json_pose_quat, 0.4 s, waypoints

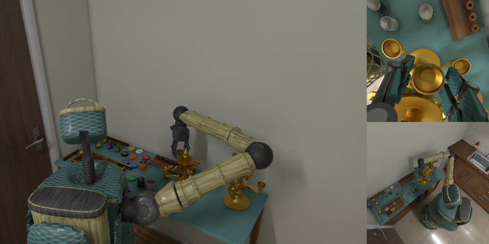R 531 -303 254, -4 -2 -100, 47 -88 0, 54. Camera -870 -461 1174, 88 9 -46, 13 -99 4
{"arm": {"position": [0.531, -0.303, 0.254], "rotation": [0.005, 0.970, 0.243, -0.023], "gripper": 0.054}}

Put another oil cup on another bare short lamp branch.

{"arm": {"position": [0.533, -0.302, 0.269], "rotation": [0.004, 0.970, 0.241, -0.020]}}
